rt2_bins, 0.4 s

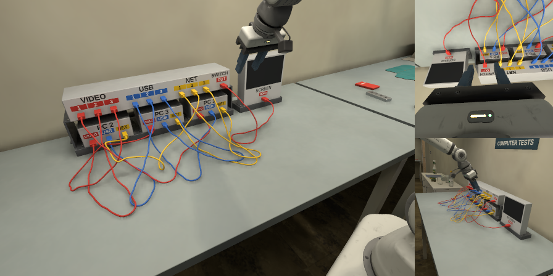R 563 -144 236, 52 -15 -84, 27 96 0, 47. Camera 141 381 412, 65 -55 -53, -67 -74 -5

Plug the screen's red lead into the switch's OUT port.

0 107 135 138 128 129 128 13
